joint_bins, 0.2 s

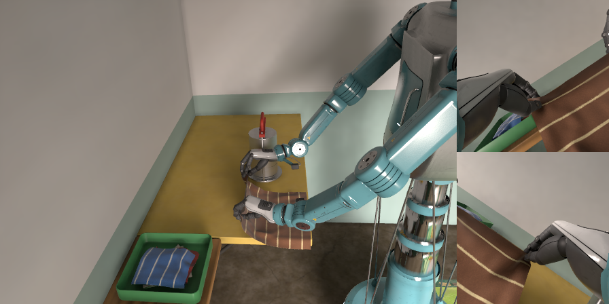R joints 43 10 -87 33 -90 -35 170, 610 -106 101, 63 29 -72, 73 10 67, 0, tips 14 42 125, 23 49 125, 4 48 125. L joints 45 17 -97 42 103 39 -12, 595 135 99, 62 -29 -73, -74 6 -67, 0, tips 17 -41 123, 22 -55 125, 4 -52 124. Torso joints 472. Base. Camera 437 1080 865, 17 -86 -48, -99 -15 -8

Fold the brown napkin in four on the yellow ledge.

128 128 128 128 128 128 128 0 128 128 128 128 128 128 128 128 128 128 128 128 128 128 128 128 0 128 128 128 128 128 128 128 128 128 128 128 128 128
